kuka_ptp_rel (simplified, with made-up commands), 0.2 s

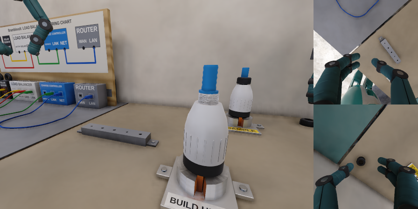R joints 95 67 -64 58 91 -95 -108, 606 -410 943, -1 0 -100, -51 86 1, 56, tips 0 -37 145, 12 36 146, -12 36 146. L joints 108 87 -65 107 -71 101 -10, 450 299 1060, 0 -1 -100, 54 -84 1, 26, tips 0 22 145, 12 -21 147, -12 -21 147. Torso joints 432. Base. Head 6 14. Camera 196 9 1017, 96 9 -25, 10 -100 0

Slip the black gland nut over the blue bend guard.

R: PTP_REL {A1 -0.47, A2 -3.90, A3 -0.45, A4 -8.34, A5 -1.46, A6 1.89, A7 -11.13}
R: GRIP(56.3)
L: PTP_REL {A1 0.03, A2 0.07, A3 0.03, A4 0.12, A5 0.04, A6 0.00, A7 0.07}
